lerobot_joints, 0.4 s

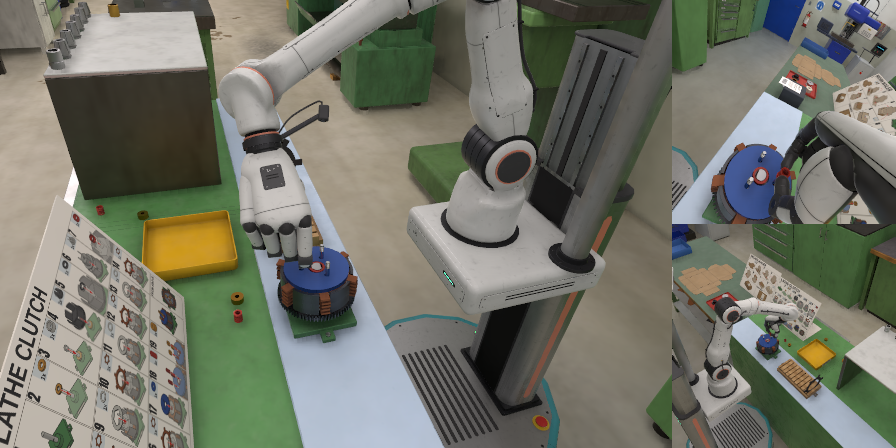R joints 5 13 110 14 83 -129, 493 88 966, -15 -2 -99, 8 100 -3, 2, tips 25 49 154, 26 81 156, 9 64 89, -14 61 79, -31 59 72. Torso joints 489. Base. Camera 642 705 1498, -26 -77 -59, -95 30 4
{"j1.pos": 5.0, "j2.pos": 12.7, "j3.pos": 110.0, "j4.pos": 13.5, "j5.pos": 83.5, "j6.pos": -128.9, "grip.pos": 1, "thumb_x.pos": 24.8, "thumb_y.pos": 49.2, "thumb_z.pos": 154.4, "index_x.pos": 26.1, "index_y.pos": 80.9, "index_z.pos": 156.2, "middle_x.pos": 9.4, "middle_y.pos": 64.2, "middle_z.pos": 89.2, "ring_x.pos": -14.1, "ring_y.pos": 60.6, "ring_z.pos": 79.3, "little_x.pos": -31.1, "little_y.pos": 59.3, "little_z.pos": 72.2, "t1.pos": 488.6, "forward.pos": 0.0, "left.pos": 0.0, "turn_left.pos": 0.0}

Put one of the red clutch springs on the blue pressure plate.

{"j1.pos": 5.3, "j2.pos": 12.6, "j3.pos": 110.4, "j4.pos": 13.6, "j5.pos": 83.3, "j6.pos": -129.3, "grip.pos": 0, "thumb_x.pos": 26.2, "thumb_y.pos": 54.3, "thumb_z.pos": 153.1, "index_x.pos": 27.0, "index_y.pos": 75.3, "index_z.pos": 153.7, "middle_x.pos": 9.4, "middle_y.pos": 64.2, "middle_z.pos": 89.2, "ring_x.pos": -14.3, "ring_y.pos": 60.8, "ring_z.pos": 78.8, "little_x.pos": -30.4, "little_y.pos": 58.9, "little_z.pos": 72.9, "t1.pos": 488.6, "forward.pos": -0.1, "left.pos": 0.2, "turn_left.pos": 0.0}
